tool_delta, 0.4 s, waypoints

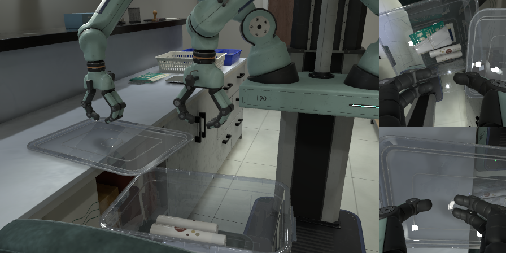R -309 375 1112, 3 100 -1, 89 -3 -46, 43, tips 0 -33 158, 15 32 160, -15 32 160. L 29 317 891, -4 100 3, -89 -5 45, 43, tips 0 34 159, 15 -31 160, -15 -31 160. Camera 1188, -1 34 94, 100 2 0

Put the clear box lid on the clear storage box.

R468344513496499501501t500500500i500500500m500500500 L500598580497501503501t500500500i500500500m500500500
